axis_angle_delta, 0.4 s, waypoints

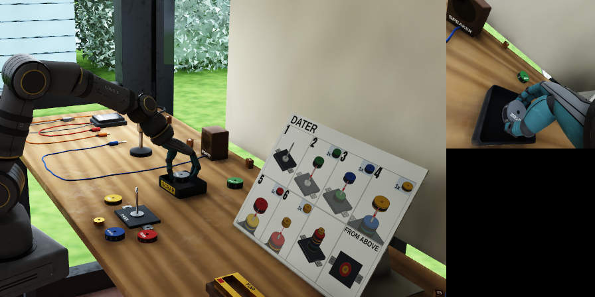R 511 -119 841, 0 0 -100, 78 -63 0, 37, tips 12 12 105, 20 61 105, 5 62 105. Base. Camera -510 -1295 1459, 67 67 -33, 72 -70 4

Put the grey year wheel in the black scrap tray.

position: 0.0 0.0 -2.1; rotation: -0.05 0.02 -1.00 0.4; gripper: 2.2; thumb: 0.0 0.7 -0.1; index: 0.0 -0.4 -0.1; middle: 0.0 -0.4 -0.1
base: 0.0 0.0 0.0
